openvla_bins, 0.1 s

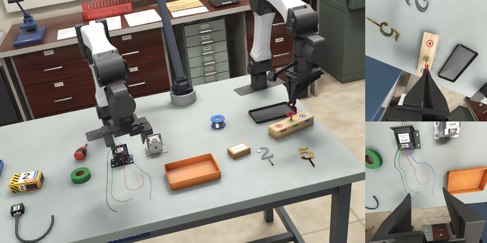R -152 64 1200, 18 88 44, 94 -28 18, 75. L 342 -68 1326, 14 86 50, -45 -39 80, 3. Camera 759, -14 -86 -50

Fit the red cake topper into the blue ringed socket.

128 128 128 128 128 128 255 128 126 127 128 128 128 0
